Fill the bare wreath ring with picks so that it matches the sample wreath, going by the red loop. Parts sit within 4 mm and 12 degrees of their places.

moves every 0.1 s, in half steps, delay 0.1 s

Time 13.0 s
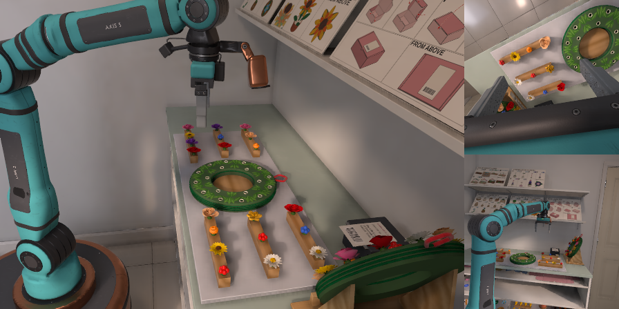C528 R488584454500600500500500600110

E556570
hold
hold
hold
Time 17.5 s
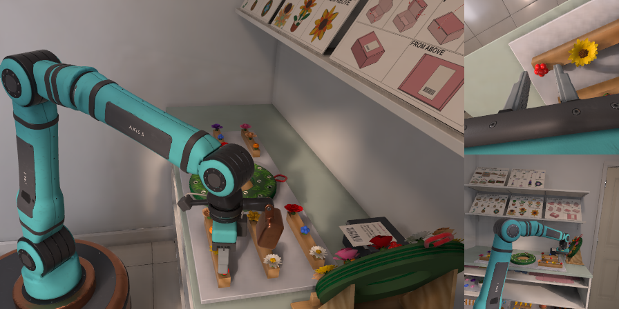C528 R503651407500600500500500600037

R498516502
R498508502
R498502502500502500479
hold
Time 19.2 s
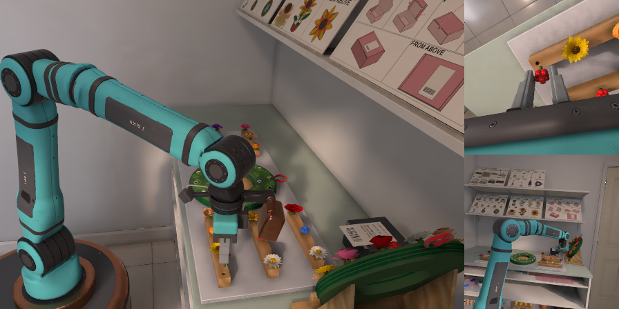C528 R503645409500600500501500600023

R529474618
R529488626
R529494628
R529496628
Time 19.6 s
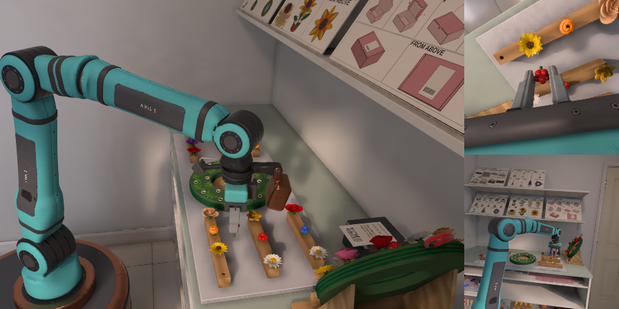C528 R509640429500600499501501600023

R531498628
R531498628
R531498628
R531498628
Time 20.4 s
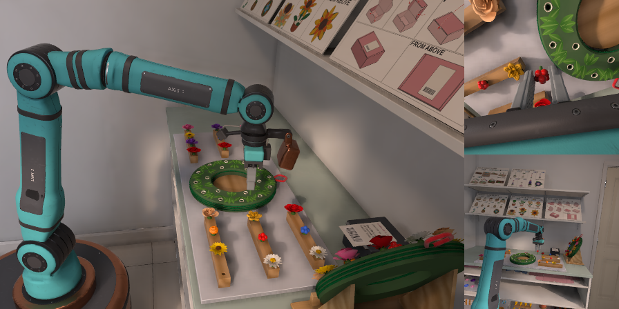C528 R520640474500600499501501600023

R531500626
R531506624
R527516608
R521530586
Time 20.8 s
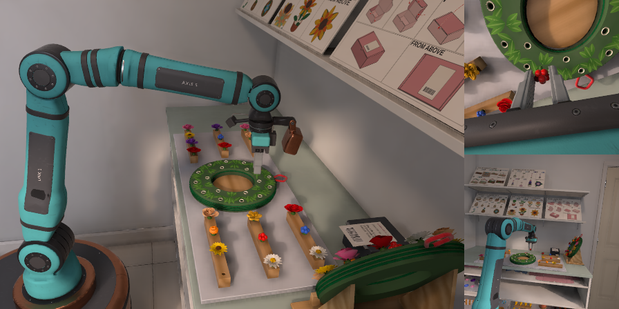C528 R526641496500600499501501600023

R513538554
R506538530
R502526512
hold
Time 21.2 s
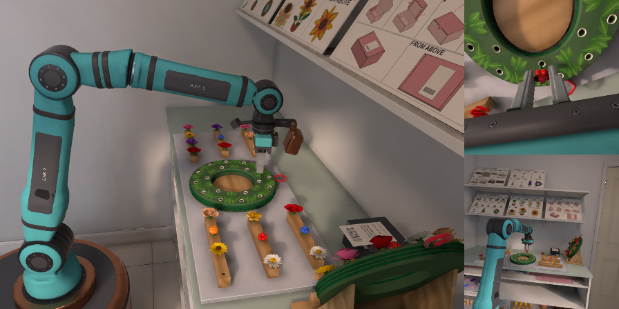C528 R529648506500600500501500600023

hold
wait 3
R498500498
hold
hold
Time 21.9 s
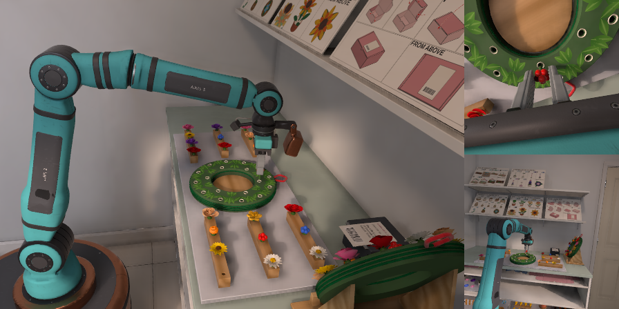C528 R529649506500600500501500600023

R498498498
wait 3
R498498500
R498500502
R496504502
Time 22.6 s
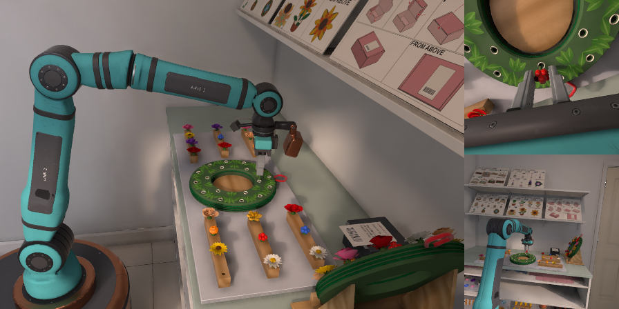C528 R529649506500600500501500600023

R496508500
R498512500
R498512500
R498512500
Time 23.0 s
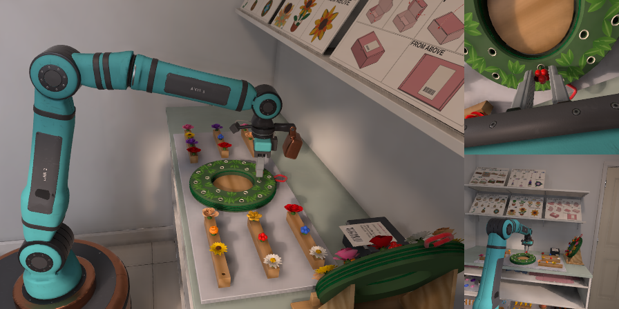C528 R528651506500600500501500600023

R498510498
R498510498
R498512498
R498512498
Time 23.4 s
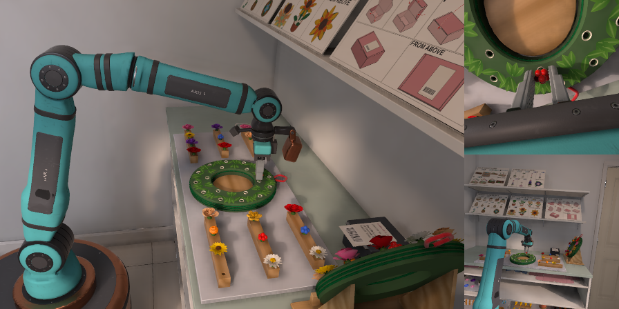C528 R528653506500600500501500600023

R498512498
R498508500
R498504500
hold
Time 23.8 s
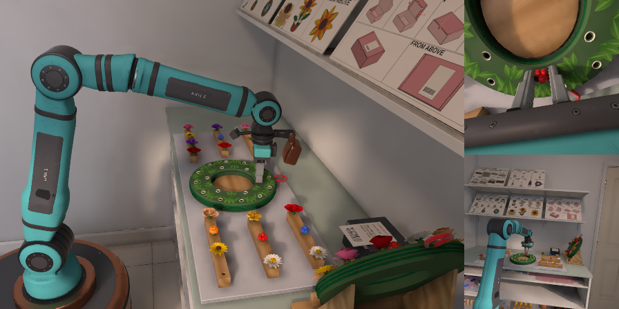C528 R528656506500600500501500600023

hold
R498498500500500500510
R498498500500500500508
hold
hold
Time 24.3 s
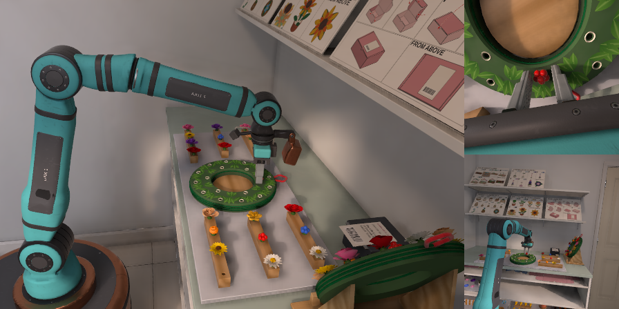C528 R528656506500600500501500600031

R498490498
R498472498
R494456490
R484448472
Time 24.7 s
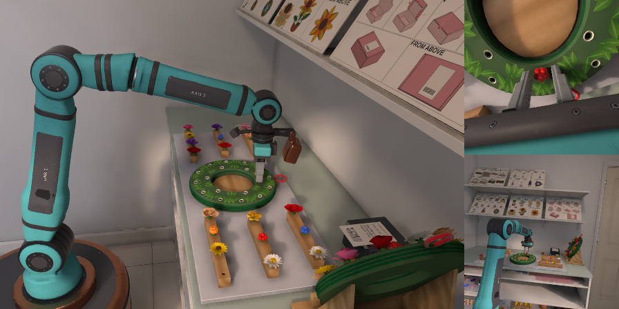C528 R528653506500600500501500600031

R471456444500500500504
R457470416
R447484396
R443494389
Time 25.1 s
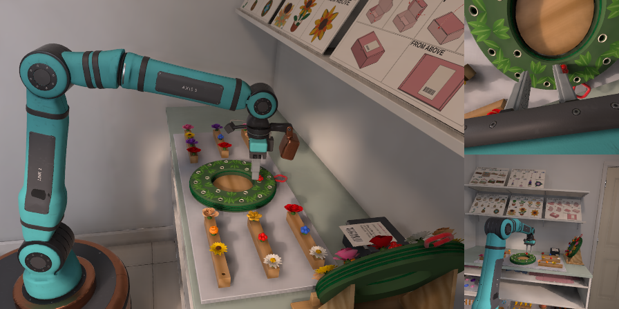C528 R523646495500600500501500600035

R443498389
R443498389
R443498389
R441498387
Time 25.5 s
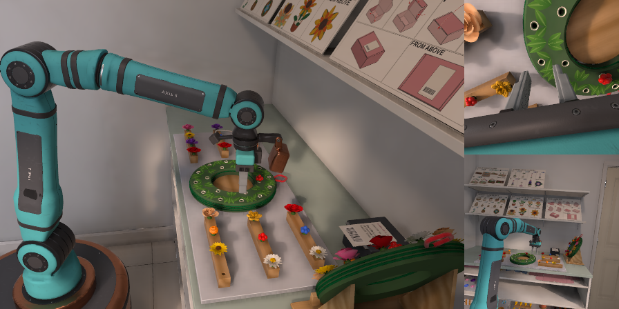C528 R513646475500600501501499600035

R441498387
R441498387
R445498395
R451498407
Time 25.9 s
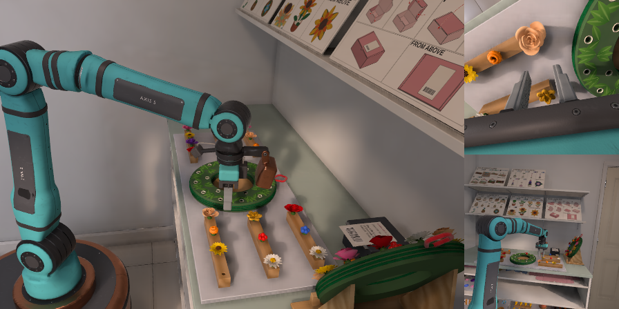C528 R503646455500600501501499600035

R459500422
R469502440
R480502460
R488500480
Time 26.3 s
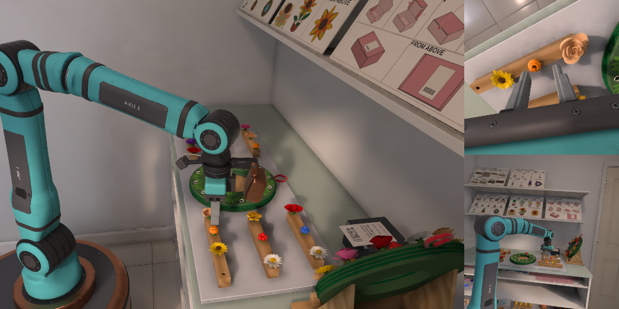C528 R497647442500600501501499600035

hold
hold
R498498502
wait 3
R498498504
hold
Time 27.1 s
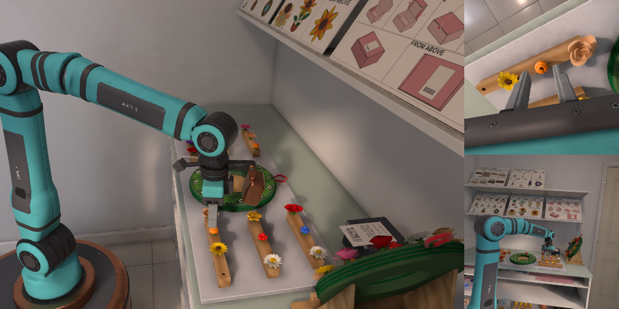C528 R496647440500600500501500600035

hold
hold
R500512498
R502528496
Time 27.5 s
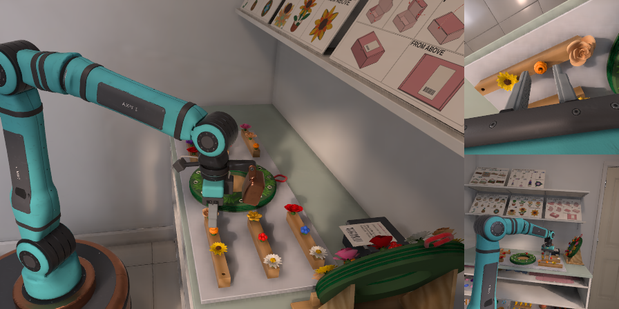C528 R496647440500600500501500600035

R502540498
R502538500
R500526502
R498516500
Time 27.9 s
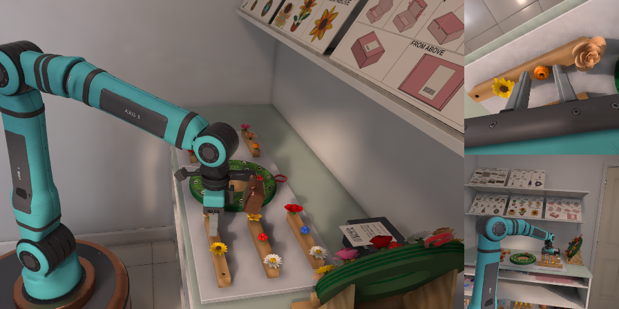C528 R496654440500600500501500600035

hold
R498502502500500500480
R498500502
hold
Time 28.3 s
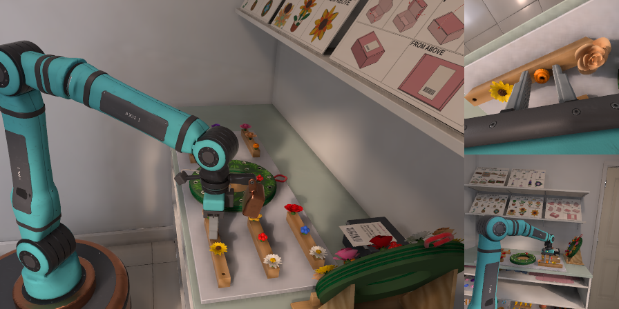C528 R496656440500600500501500600023

hold
hold
R498500502500500500492
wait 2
R498480500
R498460502
R502436510
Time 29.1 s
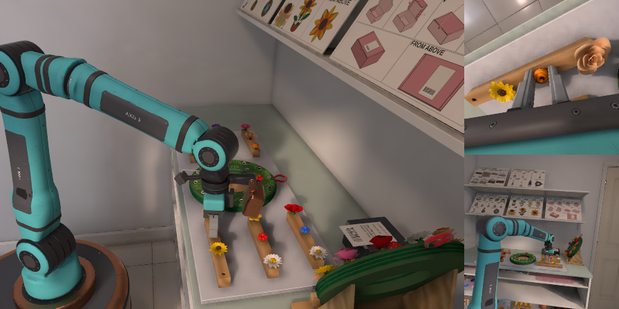C528 R496655440500600500501500600022

R508426524
R521434554
R533450582
R543472604
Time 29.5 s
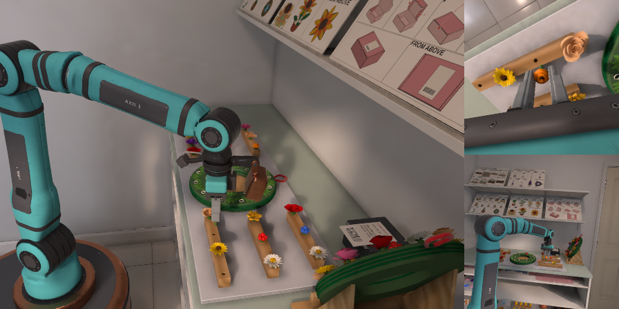C528 R498644443500600500501500600022

R549486612
R549496616
R549498616
R547500616
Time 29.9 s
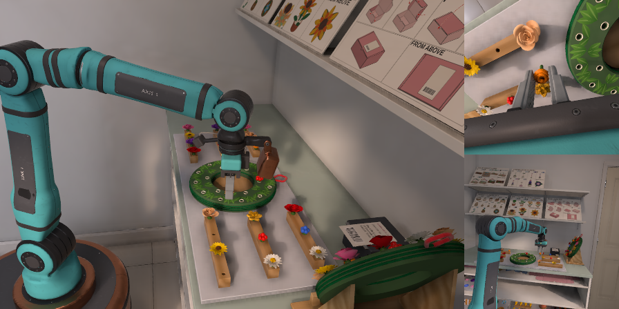C528 R506641462499600499501501600022

R547506612
R541518598
R533530578
R520540550
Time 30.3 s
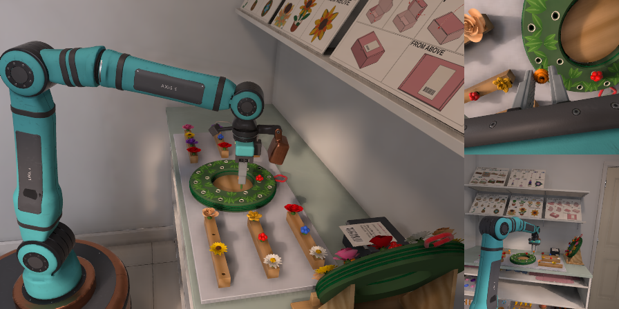C528 R515642482499600499501501600022

R510538528
R502524510
hold
R498502500
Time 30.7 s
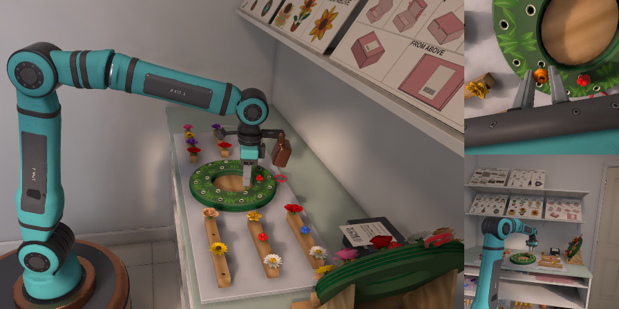C528 R518648488499600500501500600022

hold
hold
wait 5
R498498498
R498502498
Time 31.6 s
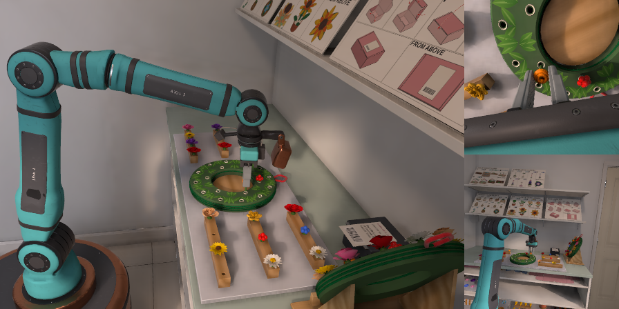C528 R518649488500600500501500600022

R496504498
R496508498
R498510500
R498512500
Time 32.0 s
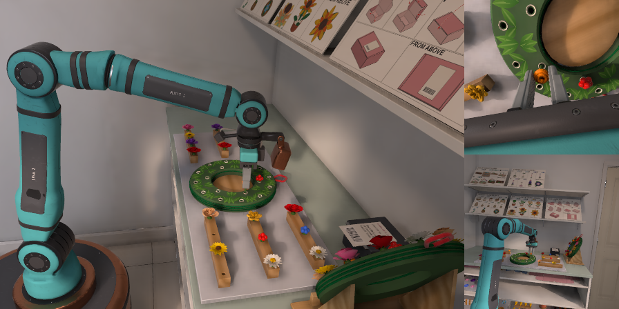C528 R517650488500600500501500600022

R500512500
R498514500
R498512500
R498512500
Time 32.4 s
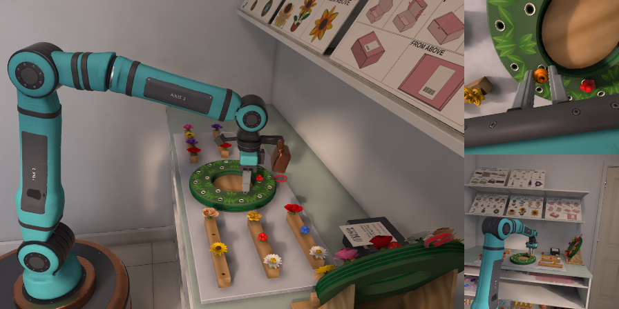C528 R518653488500600500501500600022

R498512500
R498512500
R498508500
R498504500
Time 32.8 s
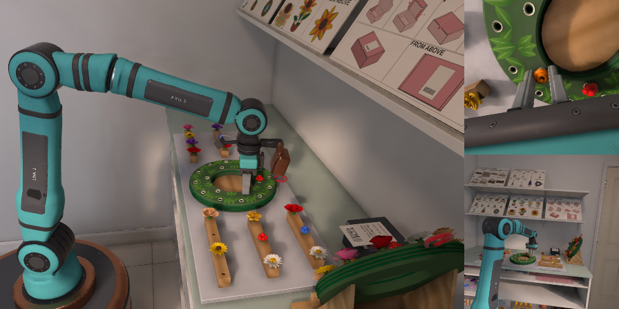C528 R518655488499600500501500600022

hold
hold
R498498500500500498510
R498498500500500498508
hold
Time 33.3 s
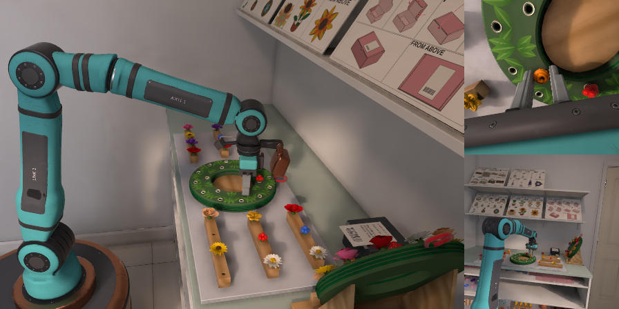C528 R518656488500600500501500600032

R498498500
R498488500
R498472500
R506456492
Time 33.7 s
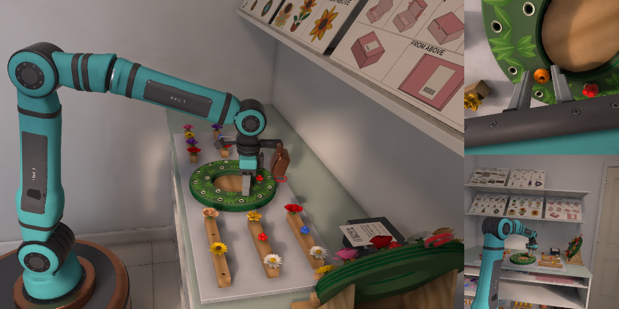C528 R518655488500600500501500600030

R518450478500502500500
R536456456500502500508
R553472431500504500500
R565486417500504500500
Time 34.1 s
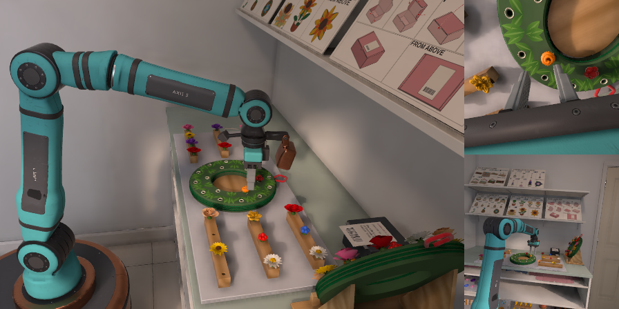C528 R522647483500600500502500600038

R570494410500504500500
R571496410498504500500
R571498407498504500500
R570498409498504500500
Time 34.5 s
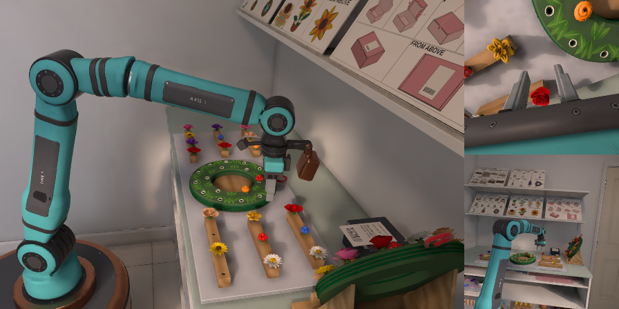C528 R534646467500600500504500600038

R572498408500504500500
R567498414500504500500
R558500424500504500500
R546500441498504498500
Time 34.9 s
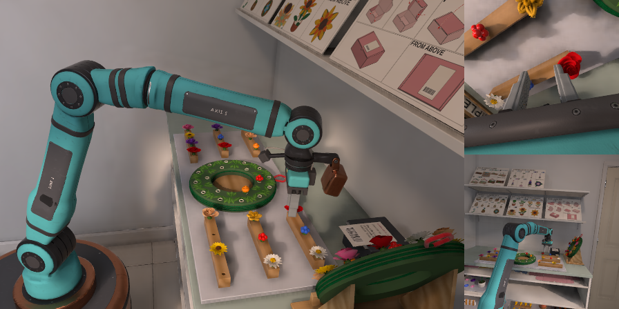C528 R547647451499600501507499600038

R535502455498504498500
R522500472
R511500487
R502498496
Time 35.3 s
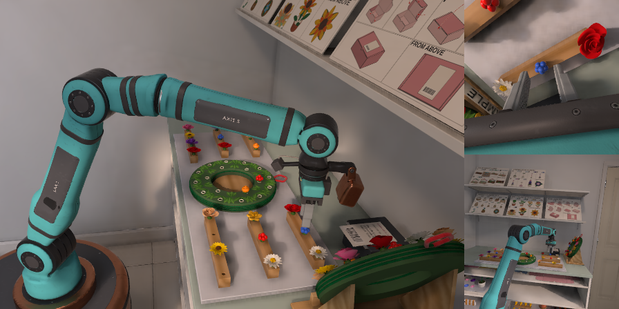C528 R553647444500600500509500600038

hold
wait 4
R498496504
hold
hold
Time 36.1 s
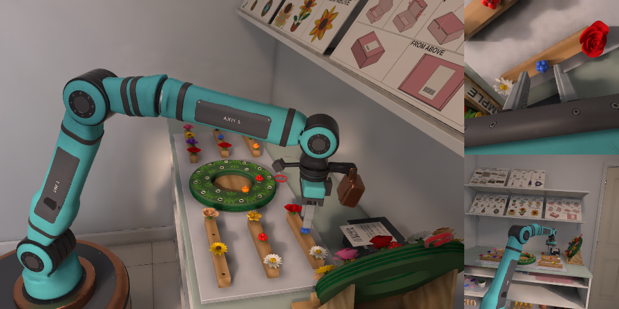C528 R554647443500600500509500600038

hold
R500512502
R500528502
R500538502
R498538502
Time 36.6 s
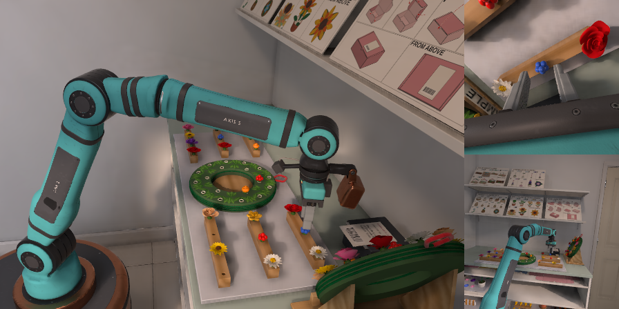C528 R554649443500600500509500600038

R498526502
R498516502
R498506500
R498502500500500500479
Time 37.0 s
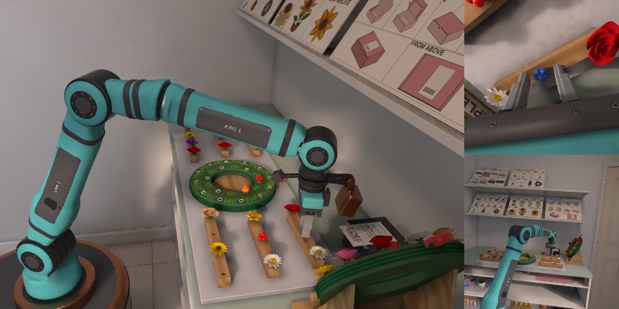C528 R554655444500600500509500600038

hold
R498500502
hold
hold
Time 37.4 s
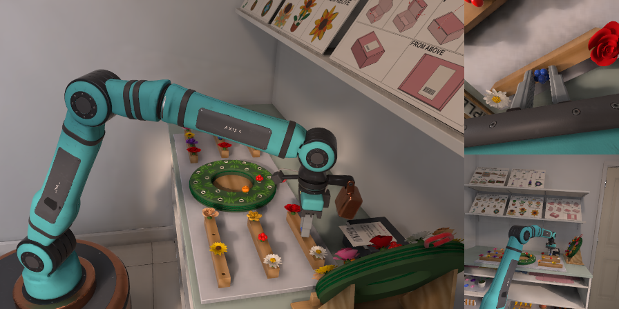C528 R554656443500600500509500600023

R498498502500500500493
R498498502500500500504
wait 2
R498480502
R498460502
R493436507
R481428514
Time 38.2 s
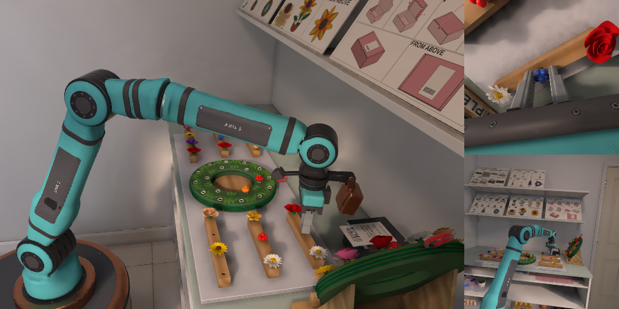C528 R554652444500600500509500600023

R457434534
R433448554
R414470572
R407484577
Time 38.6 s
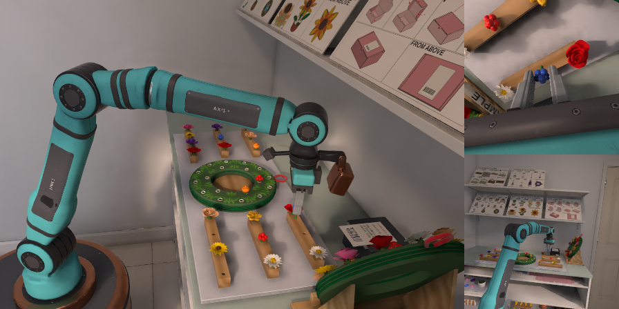C528 R546642450500600500509500600023

R405494577
R403496577
R405496577
R405498579
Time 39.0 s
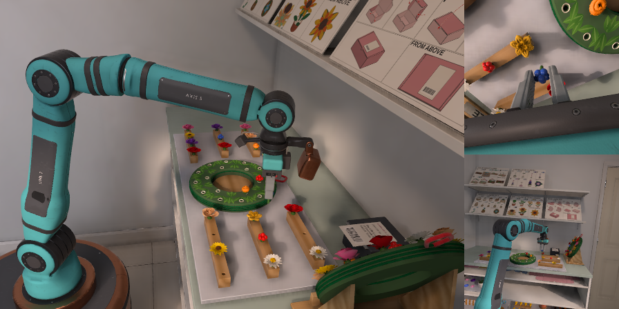C528 R529641464500600500509500600023

R405498577
R403498577
R404500575
R406504575
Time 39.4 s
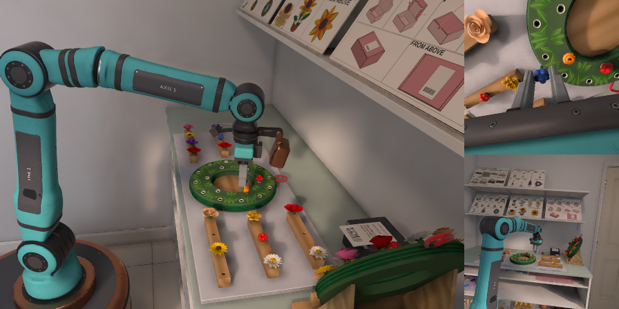C528 R512641477500600499509501600023

R420516566
R434528552
R459538532
R477538516
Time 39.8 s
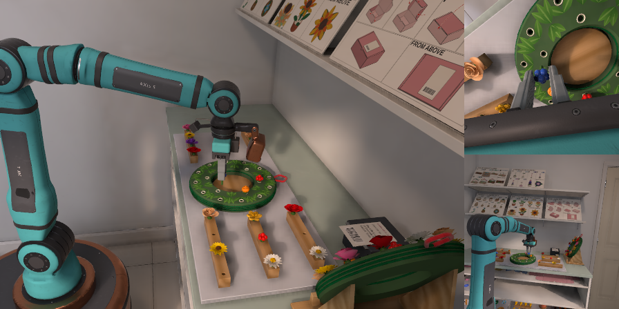C528 R499645488500600499509501600023

R491524507
hold
hold
hold
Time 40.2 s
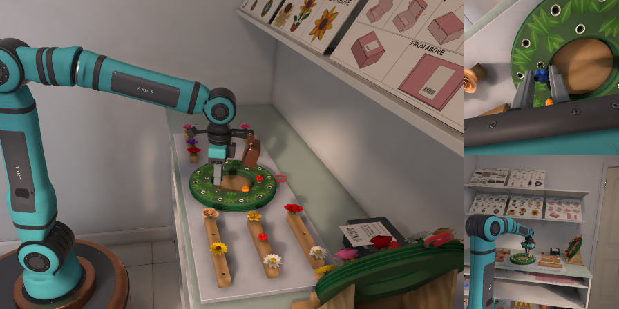C528 R497649490500600500509500600023

hold
hold
R498498498
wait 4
R498502498
R498504498
R498508498
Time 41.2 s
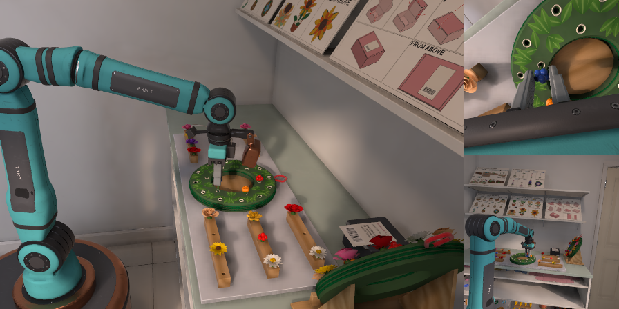C528 R497649490500600500509500600023

R498510500
R498512500
R498512500
R498512500
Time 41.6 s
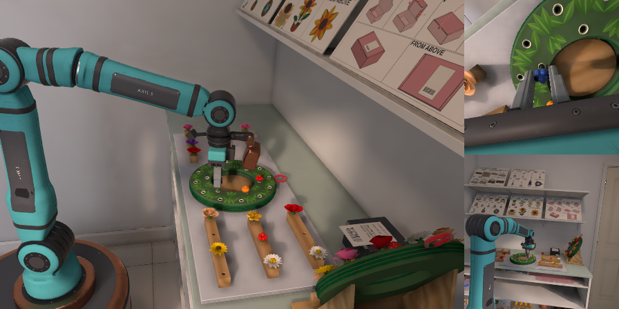C528 R497651489500600500509500600023

R498510500
R498510500
R498510500
R498512500
